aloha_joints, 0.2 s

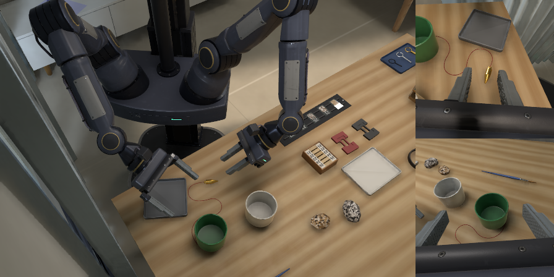R joints -27 47 -5 93 82 26 63, 542 148 169, 32 80 -51, 92 -40 -4, 110. L joints 44 22 8 116 41 52 47, 398 258 103, 31 -73 -61, -91 -42 3, 38. Torso joints 459. Camera 985 282 1018, -59 -8 -80, -11 99 -2
[0.766, 0.377, 0.146, 2.027, 0.720, 0.913, 0.821, 0.34, -0.469, 0.817, -0.083, 1.631, 1.427, 0.462, 1.102, 1.00, 0.459]

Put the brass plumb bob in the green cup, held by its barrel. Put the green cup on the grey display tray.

[0.675, 0.455, 0.154, 2.007, 0.630, 0.847, 0.826, 0.34, -0.478, 0.928, -0.089, 1.555, 1.409, 0.422, 1.088, 1.00, 0.459]
